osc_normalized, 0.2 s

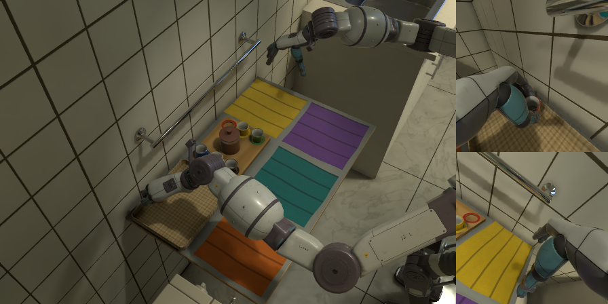R 833 -159 167, 0 0 -100, 100 0 0, 119, tips 21 -14 152, 30 130 154, 6 130 155. L 943 526 86, 43 -16 -89, -47 -88 -7, 36, tips 22 -30 153, 30 -87 154, 6 -84 154. Base. Camera 311 1066 1278, 34 -52 -78, -85 -52 -2

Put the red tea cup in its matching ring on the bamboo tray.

[0.000, 0.000, 0.000, 0.000, 0.000, 0.000, -1.00, 0.000, 0.000, 0.000, 0.000, 0.000, 0.000, 0.000, 0.000, 0.000, -0.047, -0.213, 0.070, 0.001, 0.004, -0.078, 0.66, 0.003, -0.008, -0.002, 0.002, 0.007, 0.000, 0.000, 0.000, 0.000, 0.000, 0.000, 0.000]
